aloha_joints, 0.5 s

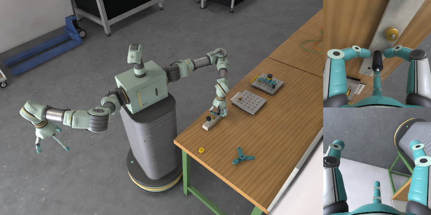R joints 121 20 60 99 13 126 -85, 165 -588 351, 0 0 -100, 0 100 0, 142, tips 0 -82 147, 71 41 147, -71 41 147. L joints 99 86 -112 130 -127 96 -98, 313 410 39, 0 0 -100, -39 -92 0, 33, tips 0 24 133, 21 -12 133, -21 -12 133. Torso joints 327. Base. Camera 1069 -431 1264, -62 32 -72, 54 84 -8
[1.734, 1.504, -1.953, 2.265, -2.209, 1.670, -1.708, 0.23, 0.000, 0.024, 0.133, 0.021, -0.012, 0.133, -0.021, -0.012, 0.133, 2.118, 0.353, 1.043, 1.732, 0.226, 2.205, -1.489, 1.00, 0.000, -0.082, 0.147, 0.071, 0.041, 0.147, -0.071, 0.041, 0.147, 0.327, 0.000, 0.000, 0.000]

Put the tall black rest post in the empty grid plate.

[1.724, 1.502, -1.957, 2.264, -2.213, 1.654, -1.699, 0.08, 0.000, 0.012, 0.133, 0.011, -0.006, 0.133, -0.010, -0.006, 0.133, 2.118, 0.353, 1.043, 1.733, 0.226, 2.204, -1.489, 1.00, 0.000, -0.082, 0.147, 0.071, 0.041, 0.147, -0.071, 0.041, 0.147, 0.327, 0.000, 0.000, 0.000]
